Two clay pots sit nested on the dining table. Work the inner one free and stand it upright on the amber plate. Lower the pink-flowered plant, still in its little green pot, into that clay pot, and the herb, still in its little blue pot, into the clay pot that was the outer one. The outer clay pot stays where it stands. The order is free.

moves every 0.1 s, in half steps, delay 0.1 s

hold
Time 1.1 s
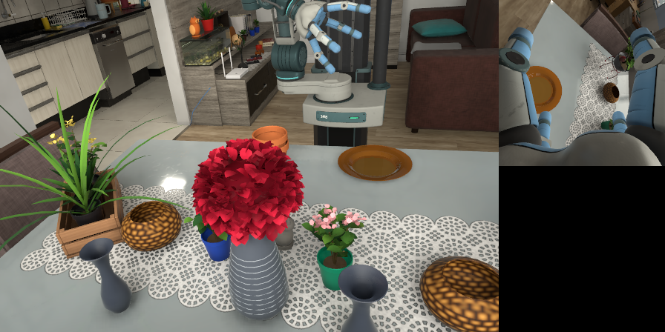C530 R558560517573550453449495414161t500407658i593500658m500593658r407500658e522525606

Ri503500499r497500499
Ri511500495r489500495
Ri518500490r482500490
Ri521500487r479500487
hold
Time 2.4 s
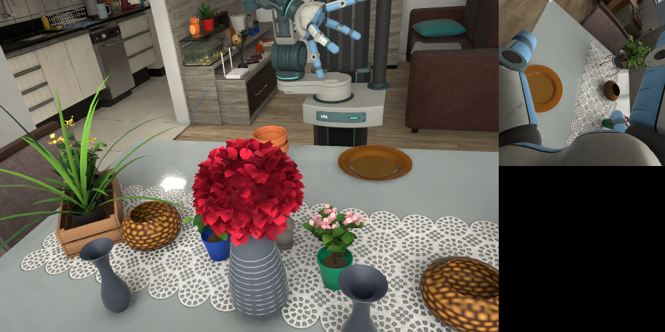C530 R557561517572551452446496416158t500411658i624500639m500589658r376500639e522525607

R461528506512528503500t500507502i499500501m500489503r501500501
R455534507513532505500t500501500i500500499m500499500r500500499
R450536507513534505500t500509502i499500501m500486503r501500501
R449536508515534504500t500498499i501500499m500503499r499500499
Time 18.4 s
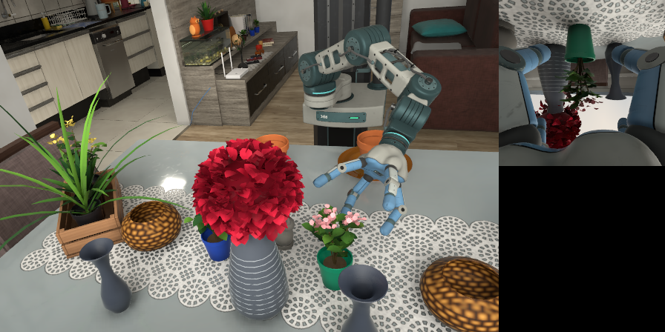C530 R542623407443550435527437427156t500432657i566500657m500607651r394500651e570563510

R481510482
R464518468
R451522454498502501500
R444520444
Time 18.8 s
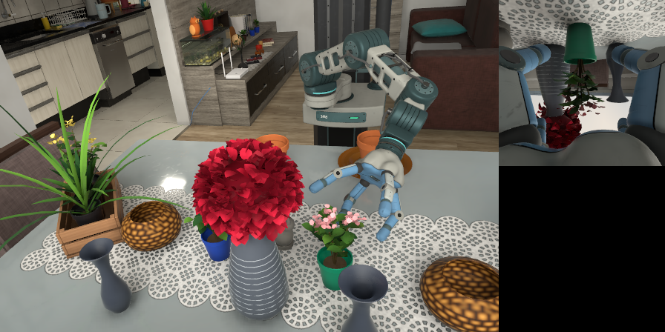C530 R538625404443550435527437427156t500432657i566500657m500607651r394500651e569566507

R445516441
R453508449
R461502458
R472500473
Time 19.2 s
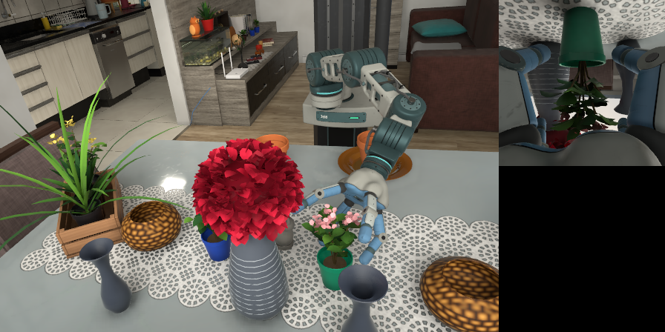C530 R527628392442550436526437427156t500432657i566500657m500607651r394500651e566577499

R478500486
hold
hold
hold
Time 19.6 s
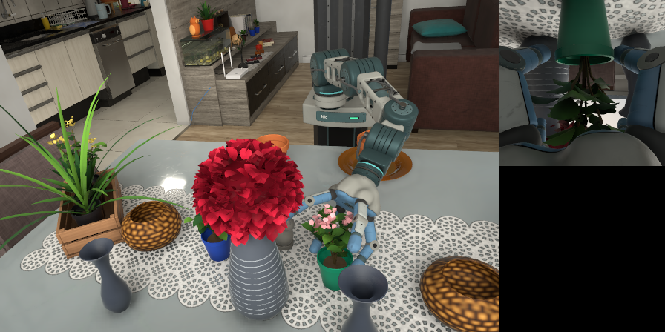C530 R522628388442550436526437427156t500432657i566500657m500607651r394500651e564581497

hold
Rt500510500i494500500
hold
Rt500510500i496500501
Rt500507500i497500501
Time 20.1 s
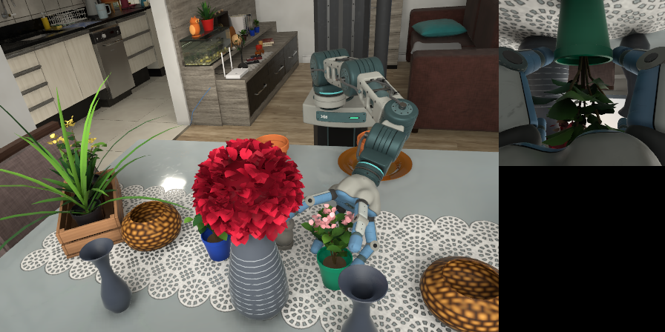C530 R523628388442550435527436428149t500439657i563500657m500607651r394500651e564581497

Rt500508500
Rt500508500i495500500
Rt500508500
Rt500509499
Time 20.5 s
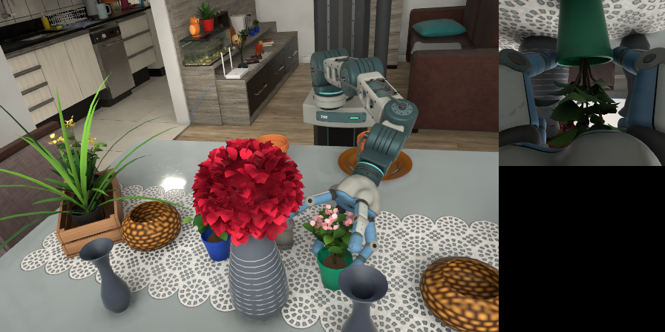C530 R523629388442550435527436428144t500445658i564500658m500607651r394500651e564581497

hold
hold
hold
R504488505
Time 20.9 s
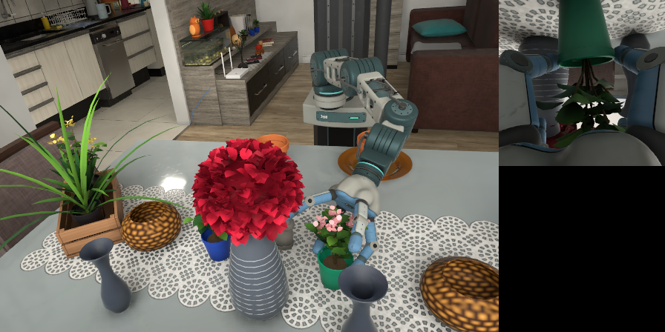C530 R523629388442549435527436428140t500448657i566500658m500607651r394500651e564581497

R510478513
R529474531500502500500e504464524
R545476552500504500500
R562476571500506500500
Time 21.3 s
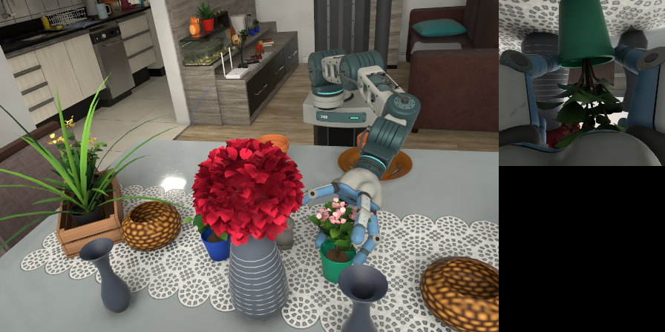C530 R525625391442549435526436428140t500448657i567500658m500607651r394500651e564576499

R567472582502506499500
R565464587502508499500
R555456589502510499500
R549448590502508499500
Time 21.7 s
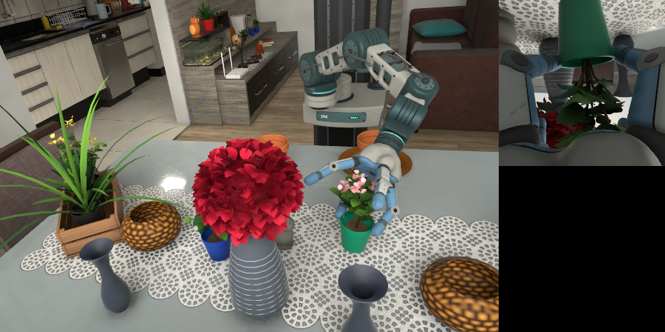C530 R539619408440549437524436427140t500449657i567500658m500607651r394500651e570563509

R540440589500508500500
R533440593500508500500
R535446596502508499500e509454559
R536454600502510499500e509464559
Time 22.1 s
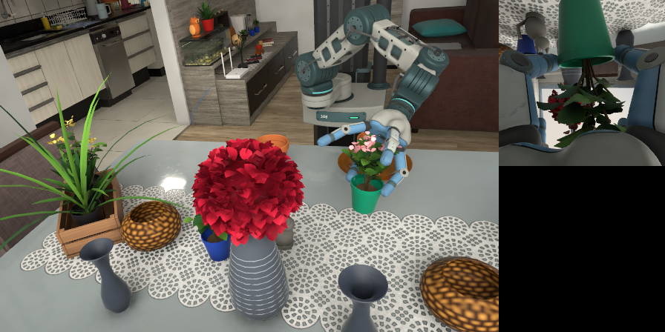C530 R548608427437549440520436426139t500449657i567500658m500607651r394500651e573551522

R537460602502510499500
R537468602502508499500
R536474604502508499500
R538480608500510500500e517468552
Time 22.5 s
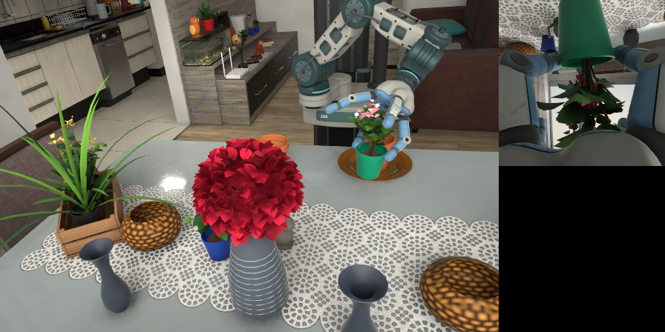C530 R556599448434550443516436425139t500449657i567500658m500607651r394500651e574542535

R541484606501510502500e525462546
R541484606503510501500e531450541
R540484605502510499500e537442543
R537486602502508499500e540448550
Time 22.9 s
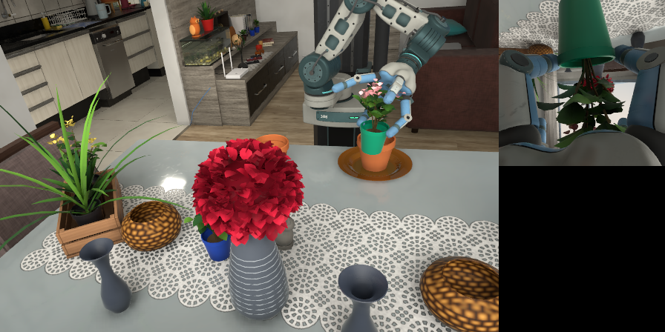C530 R563596468432550446513436424139t500449657i567500658m500607651r394500651e578534546

R537488597503508501500e545464561
R534496594503508501500e546480563
R531508589500508500500e542492554
R522518564500508500500e533498534
